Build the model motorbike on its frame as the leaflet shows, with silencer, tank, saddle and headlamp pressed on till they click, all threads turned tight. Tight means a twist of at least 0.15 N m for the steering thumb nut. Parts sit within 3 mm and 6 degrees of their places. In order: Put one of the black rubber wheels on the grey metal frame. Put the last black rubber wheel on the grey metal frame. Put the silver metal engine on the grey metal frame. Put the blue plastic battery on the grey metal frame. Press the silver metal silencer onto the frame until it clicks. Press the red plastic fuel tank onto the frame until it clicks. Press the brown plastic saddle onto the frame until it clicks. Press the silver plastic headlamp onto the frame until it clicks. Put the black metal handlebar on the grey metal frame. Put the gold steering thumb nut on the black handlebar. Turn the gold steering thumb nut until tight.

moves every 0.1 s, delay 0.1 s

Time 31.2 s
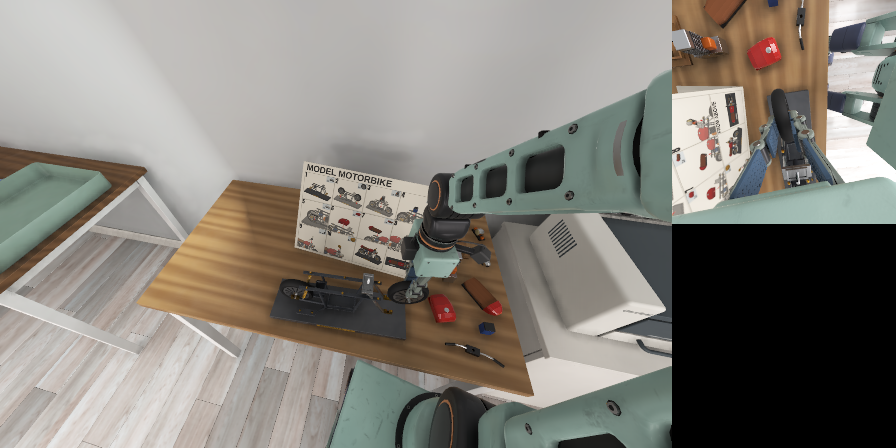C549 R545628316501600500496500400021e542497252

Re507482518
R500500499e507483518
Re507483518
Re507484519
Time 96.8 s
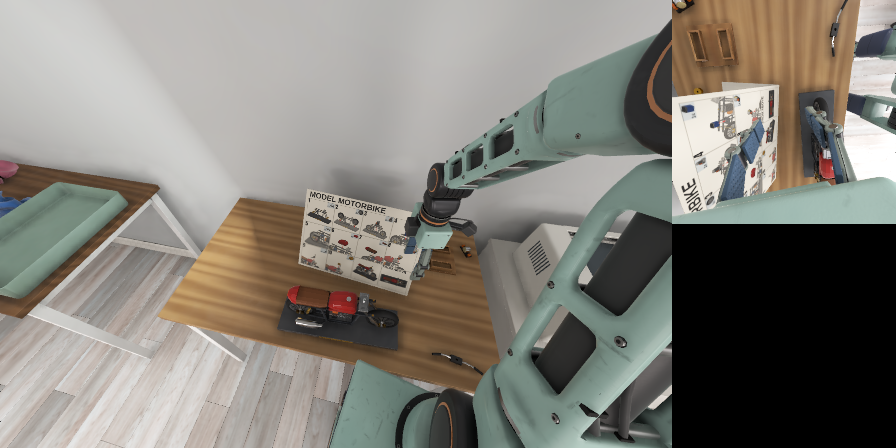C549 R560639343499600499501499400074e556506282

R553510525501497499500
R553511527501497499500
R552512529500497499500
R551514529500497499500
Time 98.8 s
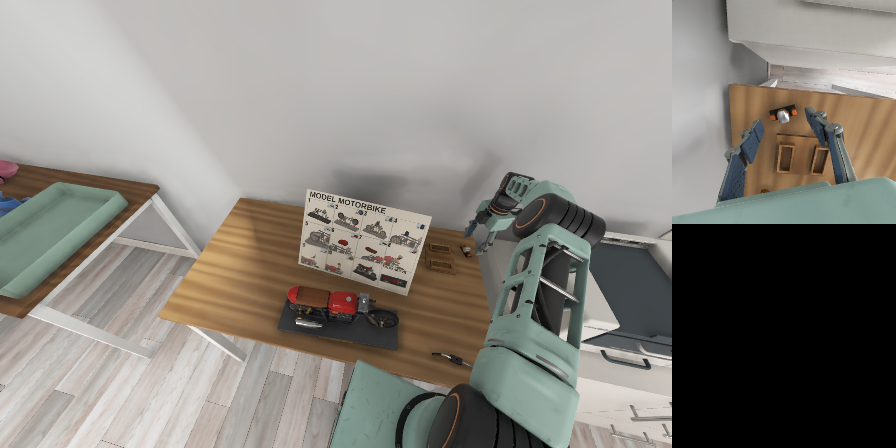C549 R634680388500600500516500401074e594575317

hold
hold
R499508501
R499516502500501500500
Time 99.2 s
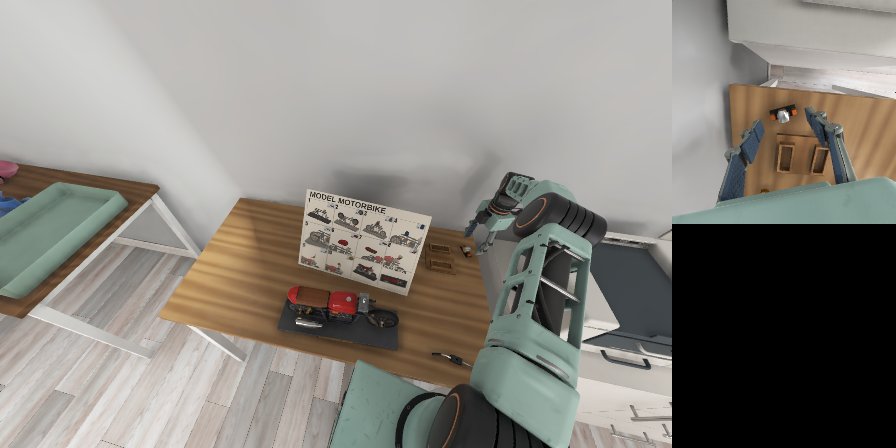C549 R634683388500600500515500401074e594576318

R499522502
R500522501
R500517500500500500500
R500511500500500500467
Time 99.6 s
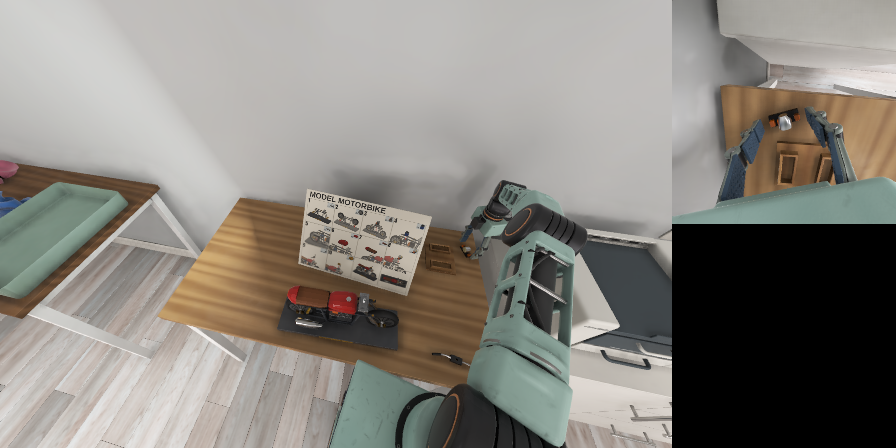C549 R633690388500600500515500401074e594584319

R500506500
R500504500
hold
hold
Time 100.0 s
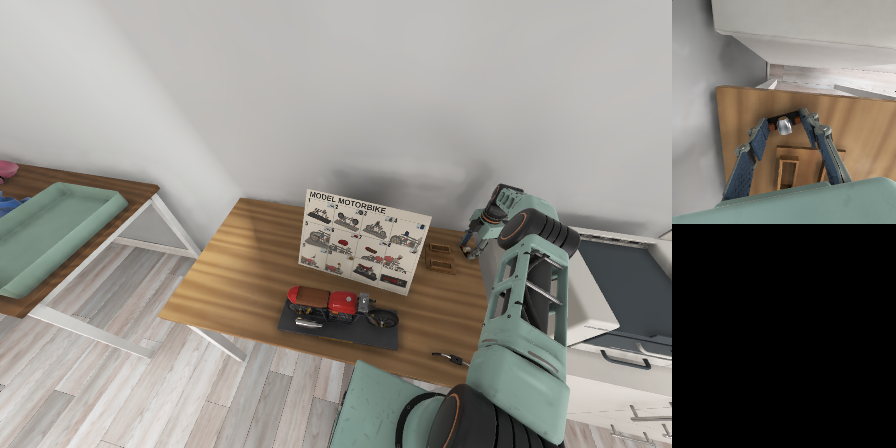C549 R633692388500600500515500401053e594586319

hold
hold
hold
hold
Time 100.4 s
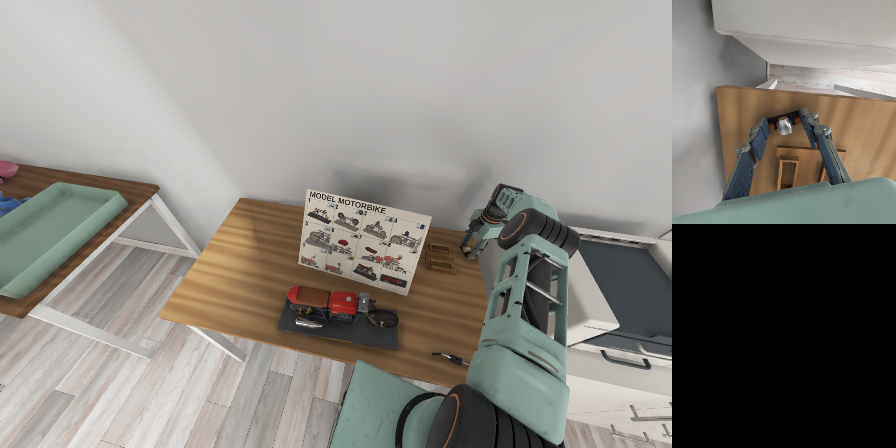C549 R633692388500600500515500401053e594586319

hold
hold
hold
R498495498500499500500
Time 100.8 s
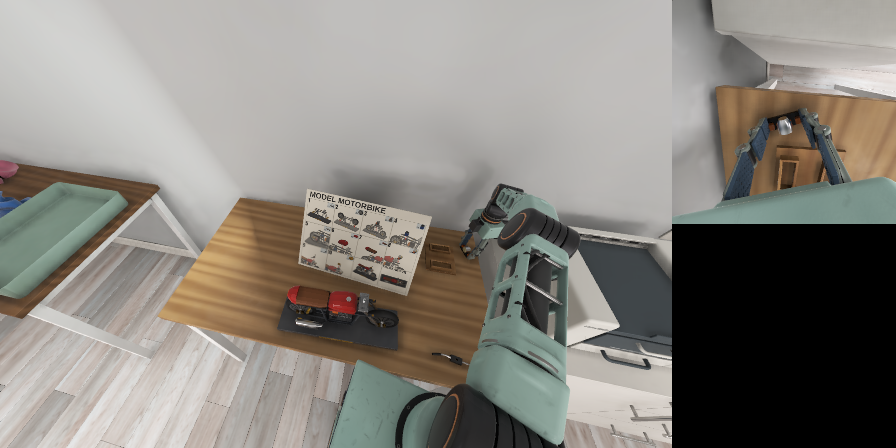C549 R633692388500600500515500401053e594586319

R495490495500497500500
R486485486500491500500
R476483476500484501500
R467481468500479501500
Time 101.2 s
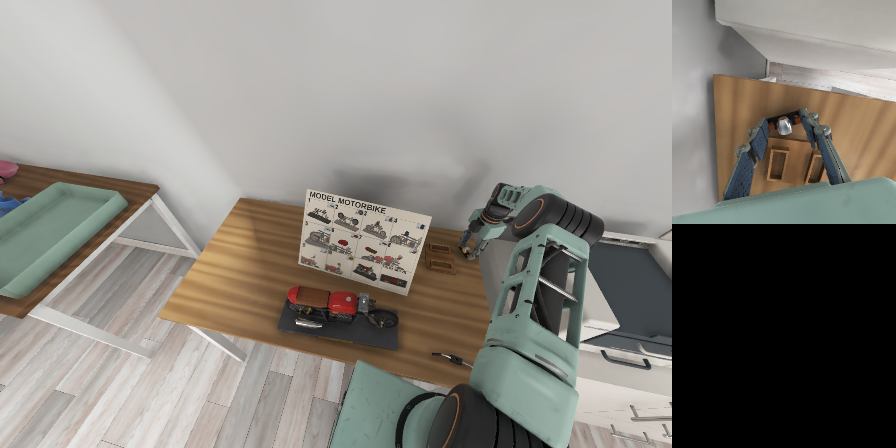C549 R628687382500600500528500404053e594569316

R460482462499475501500
R457483459499472500500e496449479
R456483459499470501500e495455478
R456484459498470501500e492460479
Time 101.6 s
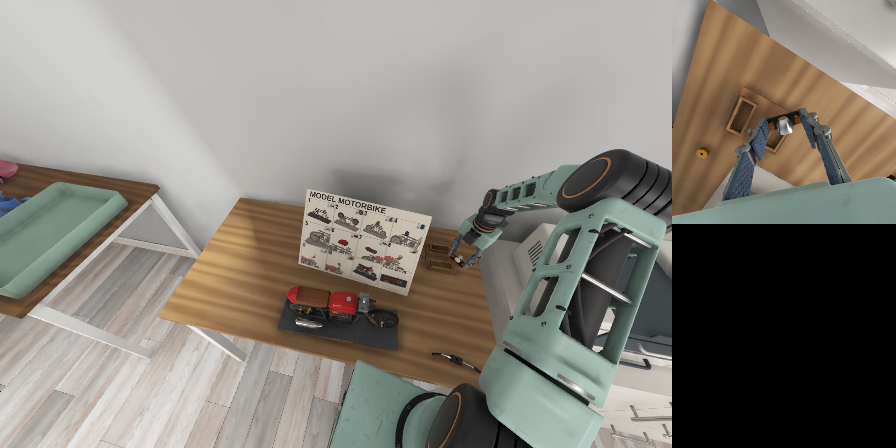C549 R610679366501600501564501423053e592545307

R456485461498470501500e490465481
R454485462498468501500
R454484463499467501500
R455485464499467501500
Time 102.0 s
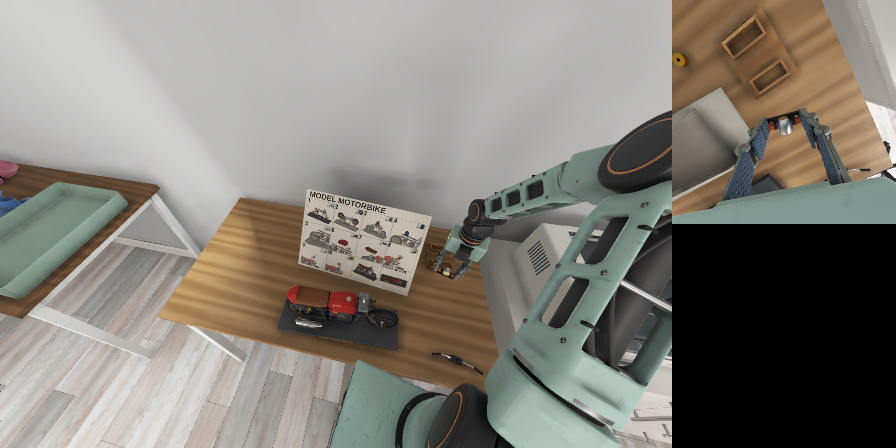C549 R588671348501600501595500468053e586530299

R454485465499467501500
R455485468499466501500
R454484468498464501500
R454484470499464501500
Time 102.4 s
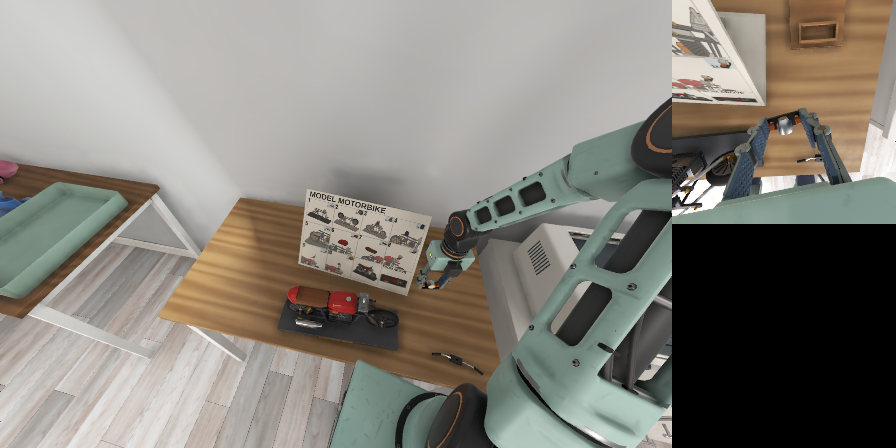C549 R570665335500600501599500513053e578519291

R453485472499463501500
R454485475499462500500e486487487
R454485478499461500500
R454485480499461501500
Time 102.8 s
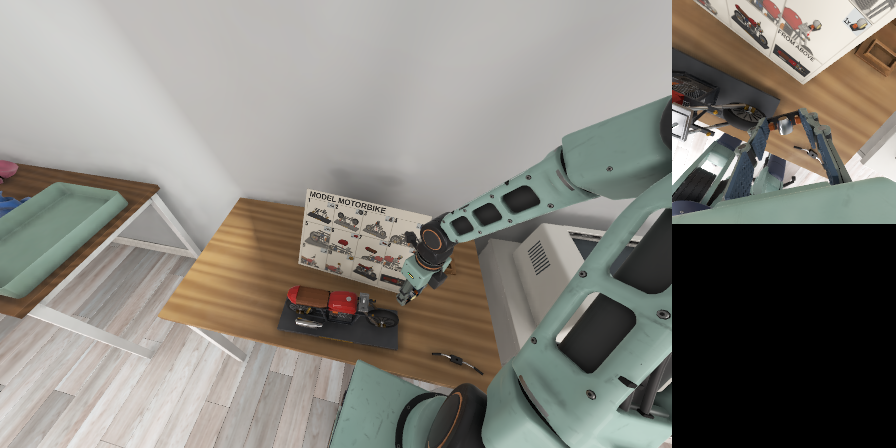C549 R547657323501600500570499572053e569511285

R454486483499460501500
R459488487499464501500
R465490491499469501500
R476495494499477501500
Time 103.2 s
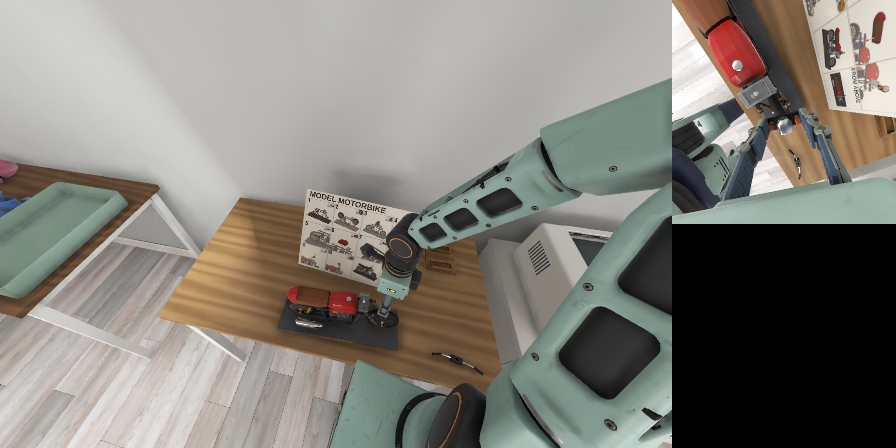C549 R530651317501600500525500597053e564508283

R485499497500486501500
R492500499500493501500
R497500500
hold
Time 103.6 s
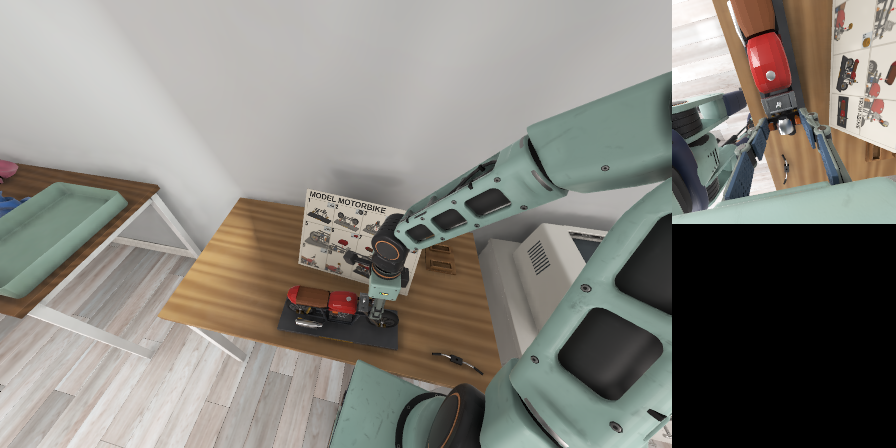C549 R527651317500600500515500599053e564509284

hold
hold
hold
R499505501
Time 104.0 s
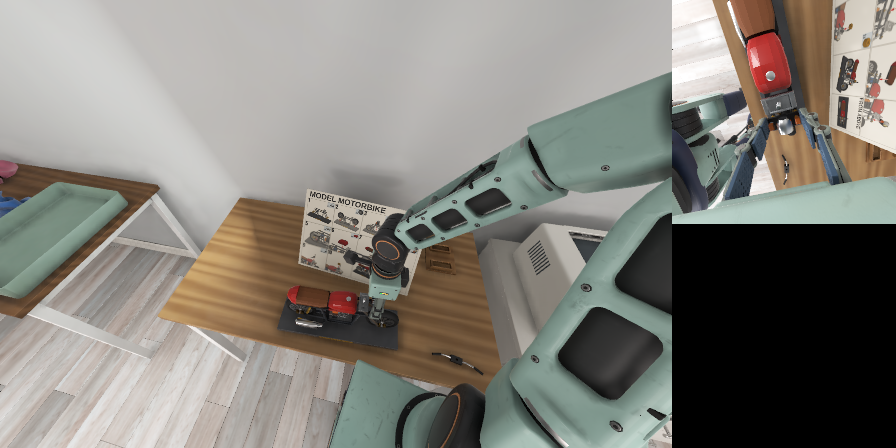C549 R527651317500600500516500599053e564509284

R499510501
R499509501
R499506500
R500505499
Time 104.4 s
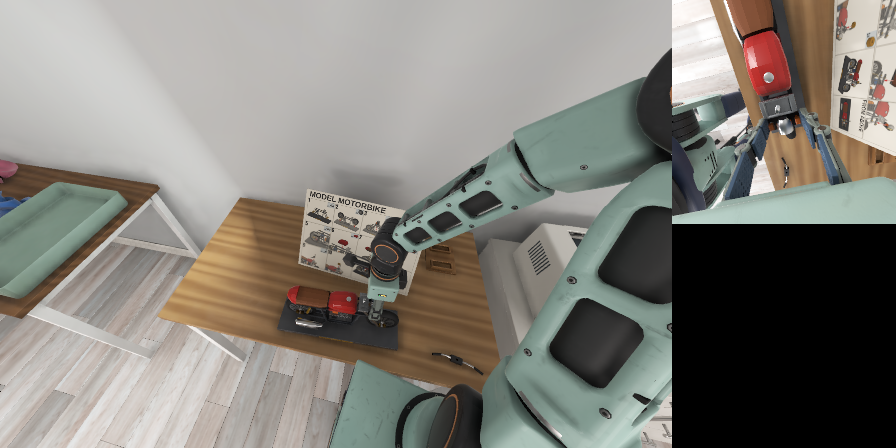C549 R527655317500600500516500599053e563511288

R500504499
R500502500
R500501500
hold
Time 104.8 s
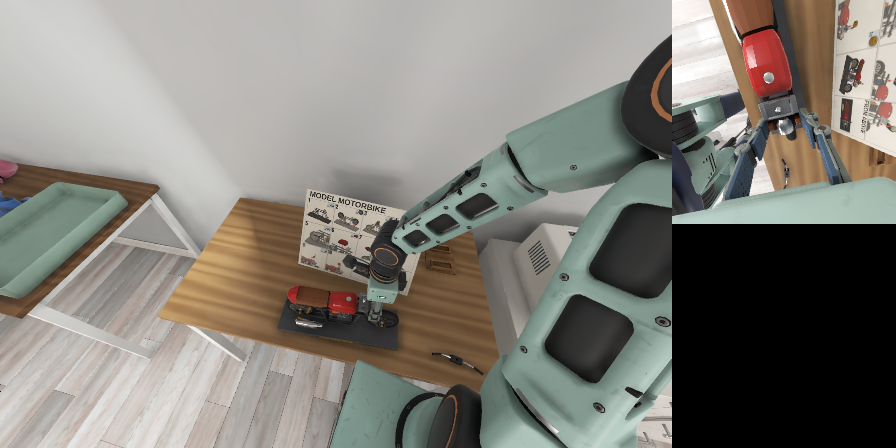C549 R527656317500600500516500599053e563511289

hold
R500504500
R500507500
R500510500
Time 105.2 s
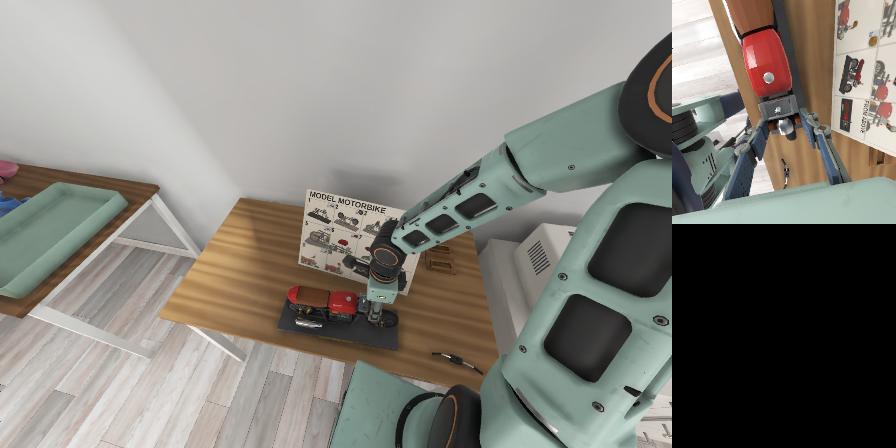C548 R527657317500600500516500599053e562511290

R500513500
hold
hold
hold
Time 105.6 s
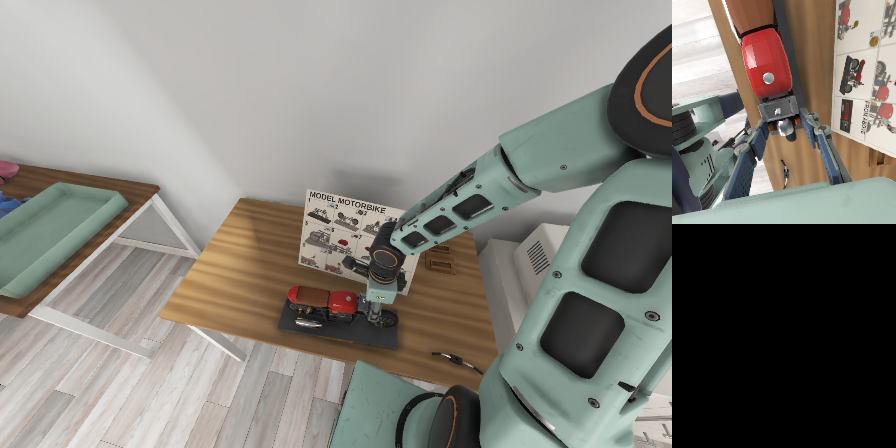C548 R526657317500600500515499599053e562512291

hold
R500507500
R500505500
R500501500
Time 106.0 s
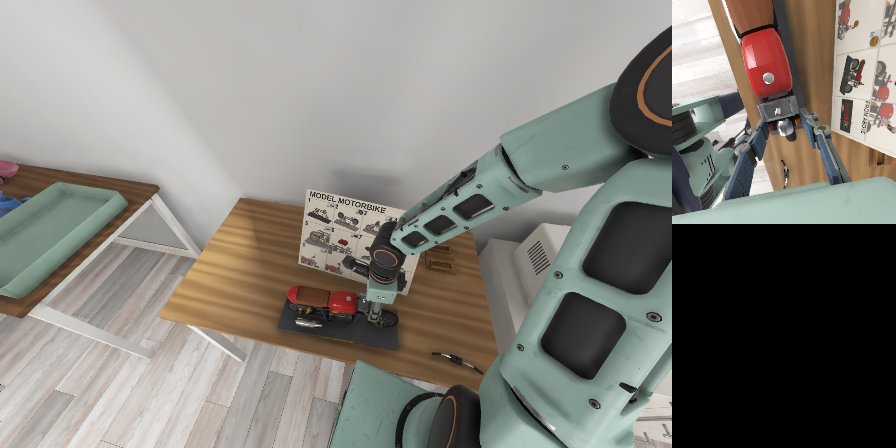C548 R527657317500600500515500599053e562512290

R500499500
R500498500
hold
hold
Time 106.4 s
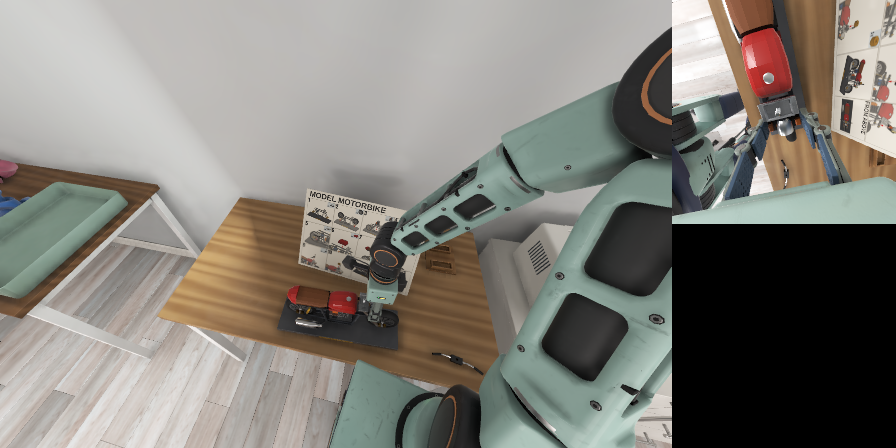C549 R527657317500600500515500599053e562511289

R500500500500500500500
hold
hold
hold
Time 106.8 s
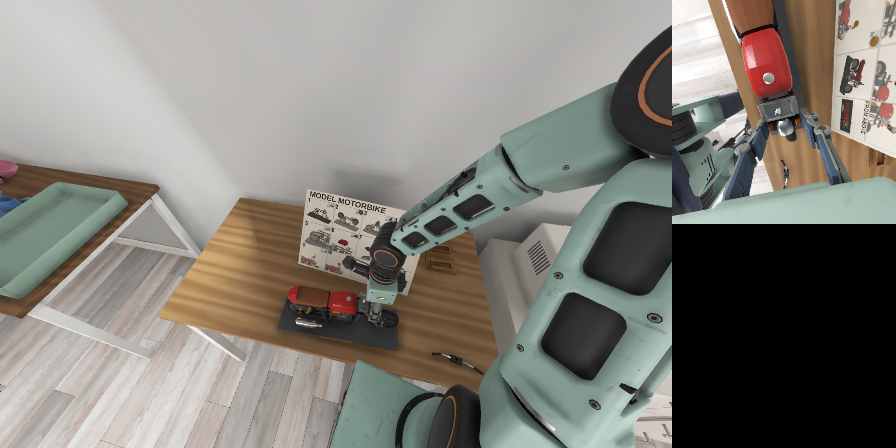C549 R527657317500600500515500599053e562512290

hold
R500500500500500500511
hold
hold
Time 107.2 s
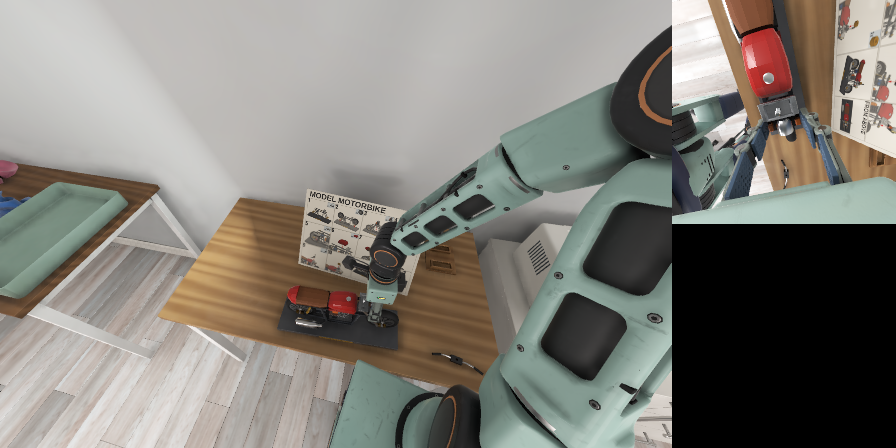C549 R527657317500600501515499599063e562511290

hold
hold
hold
hold
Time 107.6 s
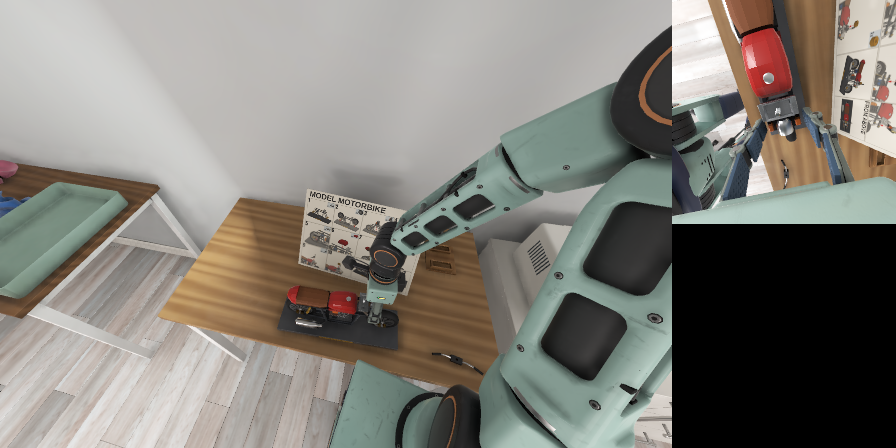C549 R527657317500600500515499599064e562512290

hold
hold
hold
hold
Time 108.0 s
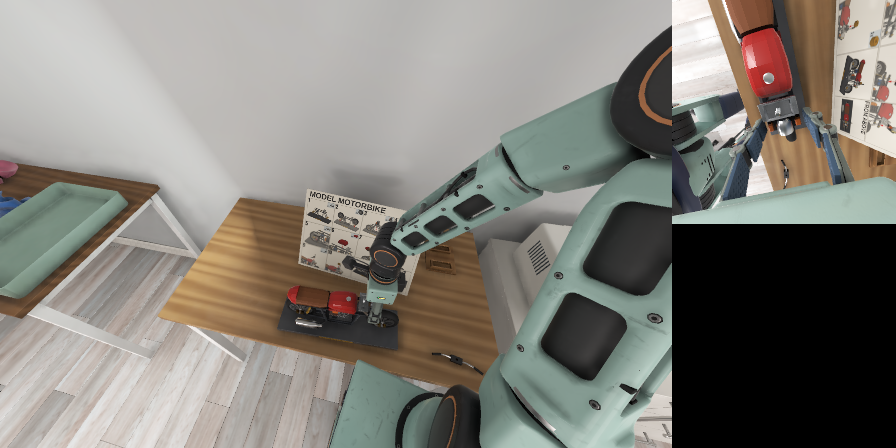C549 R527657317500600500515499599064e562512290

hold
R500498500
R501490500500501500500
R503482501499501501474
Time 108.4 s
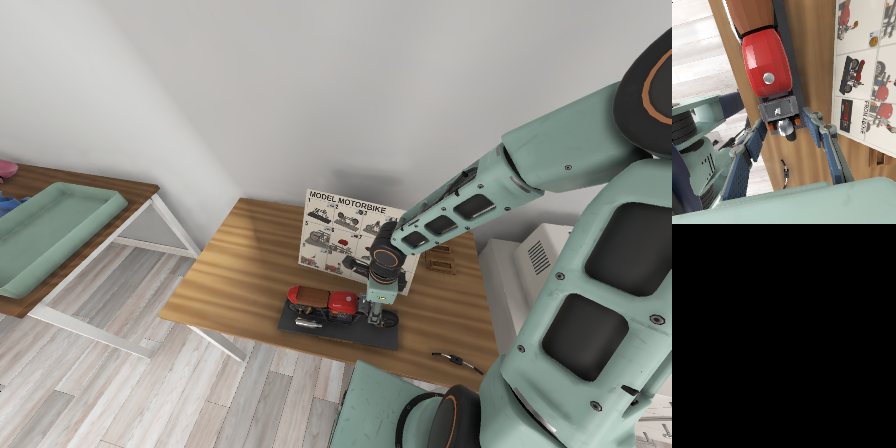C549 R527655317500600500516500599064e562510288

R512475504499501501500
R523474508500502500500
R539485510500503500500
R551500509500504500500
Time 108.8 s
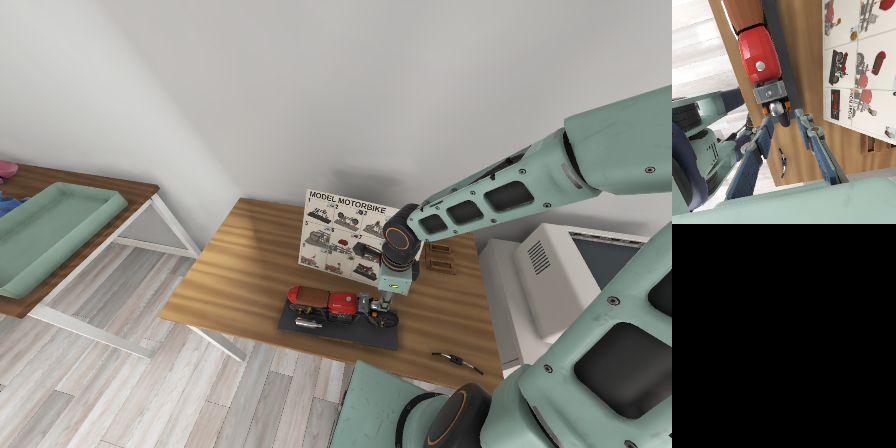C548 R537646320500600500519500598038e569507276

R558514504500505500500
R557523496500506500500
R554529488500506500500e528513500
R550532481500505499500e525514501
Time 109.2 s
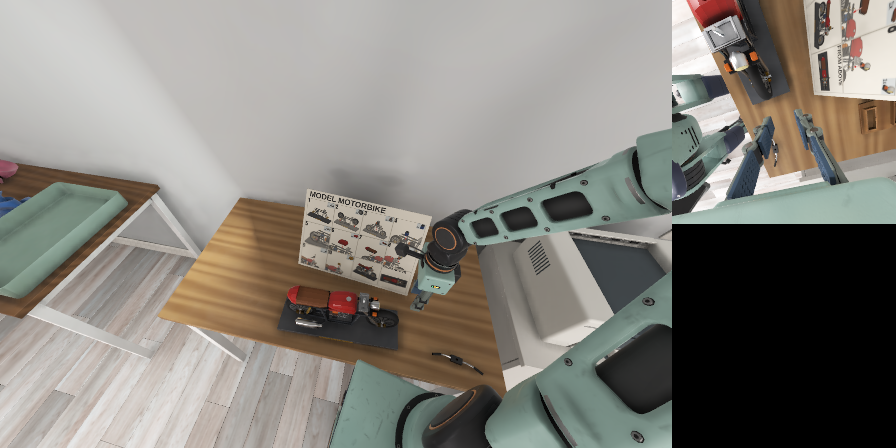C549 R564656317499600500528501596038e581511274

R546534474500505499500e520513504
R541535469501504499500e517512506
R538535464501504499500
R534534462500504499500
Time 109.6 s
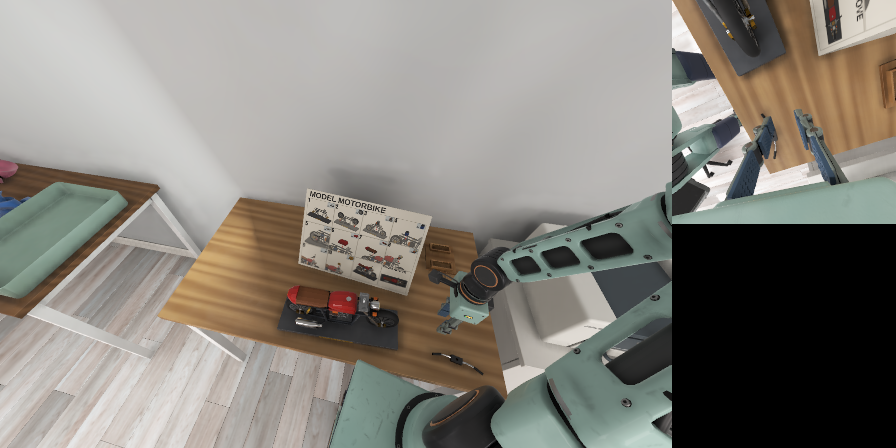C549 R581670305499600500533500594038e591518276

R526529466499504499500e509514516
R518523472e522518500
R513518479500502499500e528518488
R509513487e523514487
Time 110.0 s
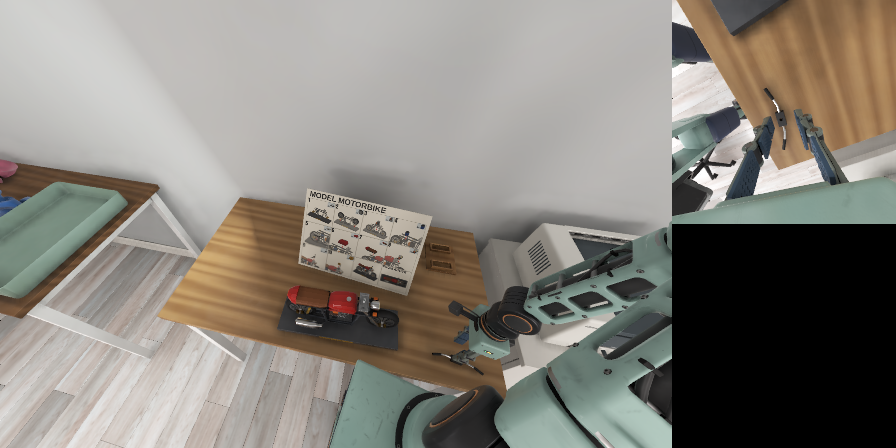C549 R590681292499600500537500593038e600525277

R504507494e513509492
hold
hold
hold
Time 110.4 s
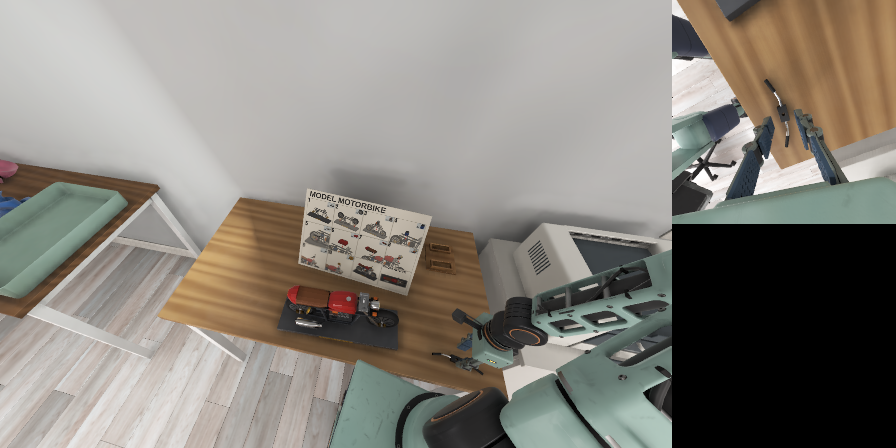C549 R591683291500600500538500593038e603528275

hold
R500510499
R501518498
R501518499
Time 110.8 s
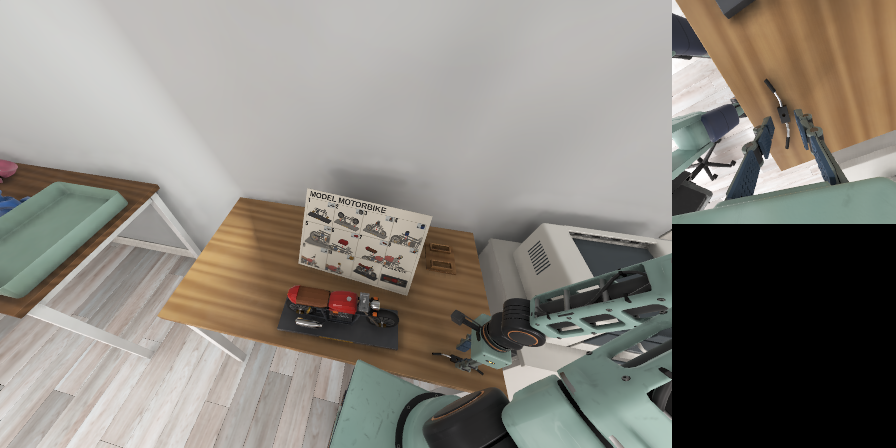C549 R591687290500600500538500593038e608533273

R500513500500500500469
R499508501
R500504501
R500502500
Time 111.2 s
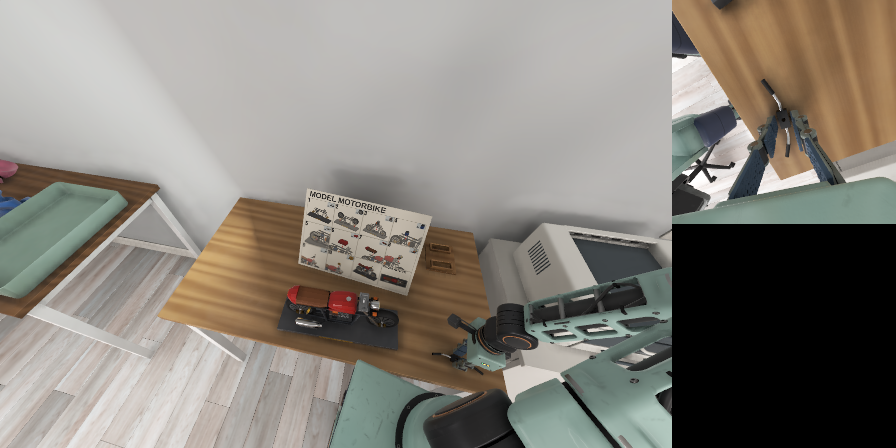C549 R591691291500600500538500593018e612538273

hold
hold
hold
hold
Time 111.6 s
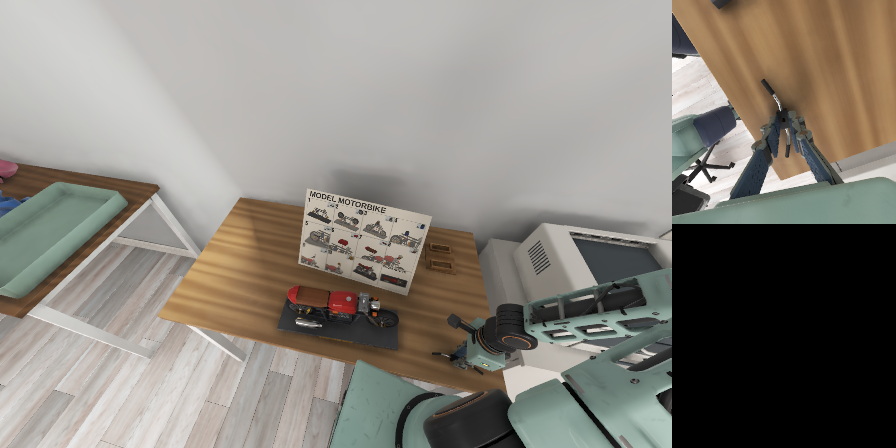C549 R591691291500600500538500593017e612538273

hold
R499493502
R496483505500502500500
R488473515500508500500
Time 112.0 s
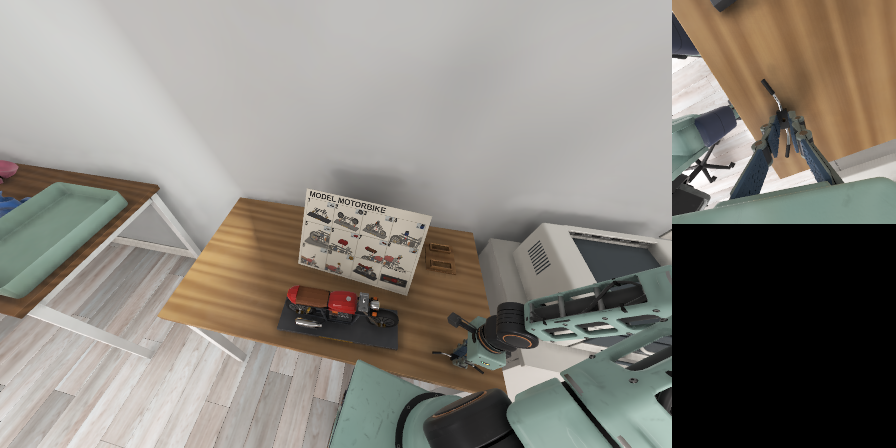C549 R591688292500600500539500592017e609534274

R479466526500513500500
R472464534499518500500e457466513
R467465537499521500500e469475501
R462464535500523500500e473479497
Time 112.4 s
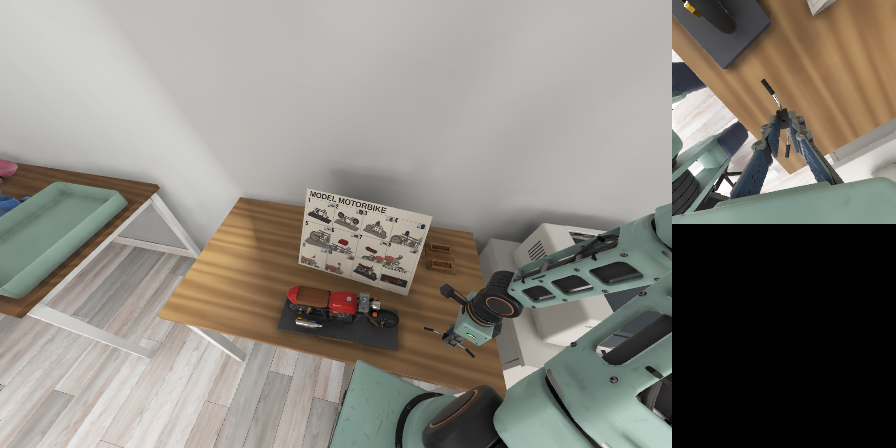C549 R579672305501600500561500579017e591519279

R459465533500524501500
R455466529500526501500
R452467525500527501500
R449467520500528500500
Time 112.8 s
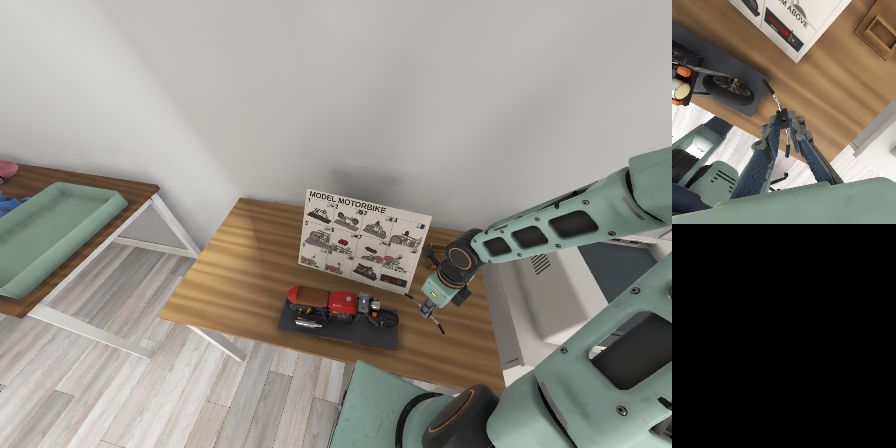C549 R559657318501600500586500551017e577511278

R447469514500528500500
R446471506500528501500
R445473500500529501500
R448479495500526501500
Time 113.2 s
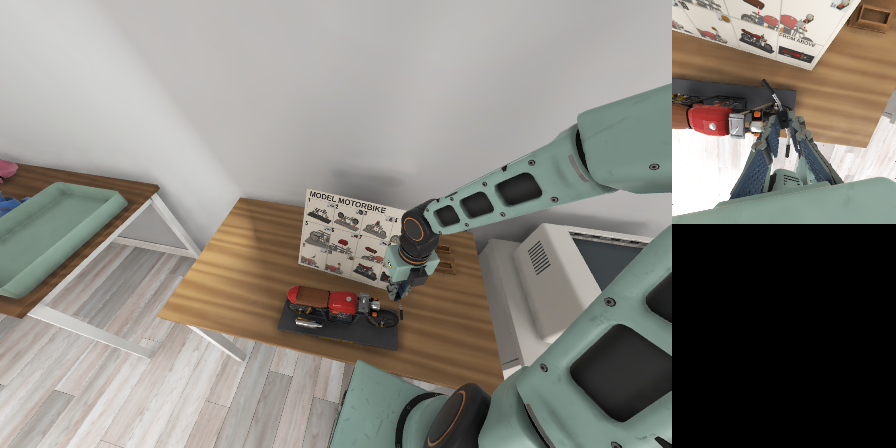C549 R535643322501600500599499510017e560504274

R455485491500522500500
R468494492500516501500
R481501494499510501500e497501505
R492504497
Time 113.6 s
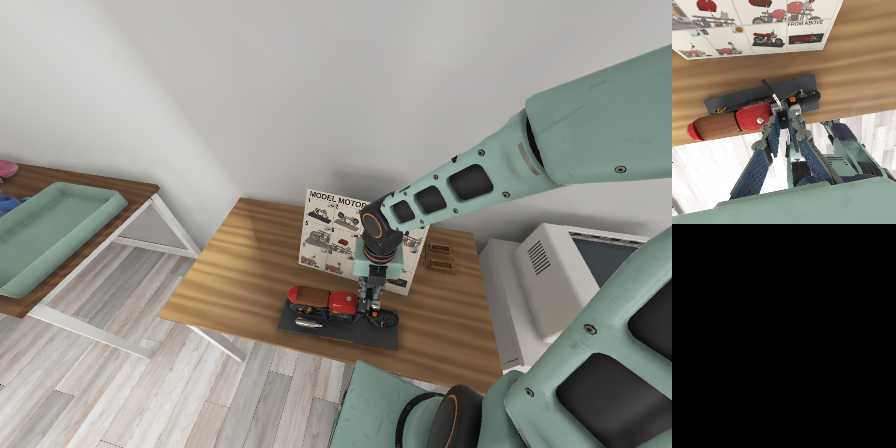C548 R520640318500600500599500485017e552502273

hold
hold
hold
hold
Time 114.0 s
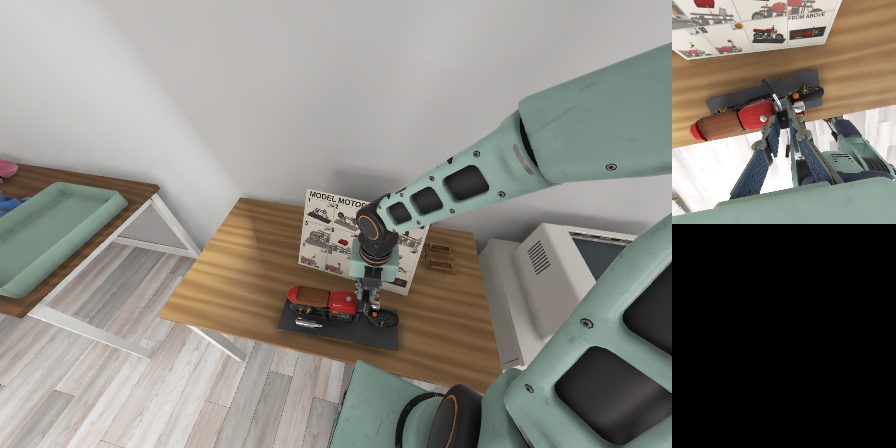C549 R520640318500600500599500485017e552502273

R500501500
R500503500
R499505500
R499505500
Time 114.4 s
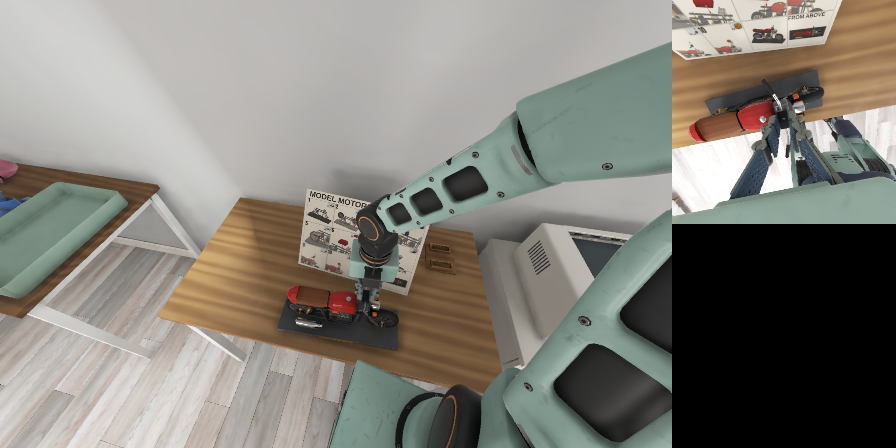C549 R519642318500600500599500485017e552503275

R500505500
R500505500
R500505500
R500505500
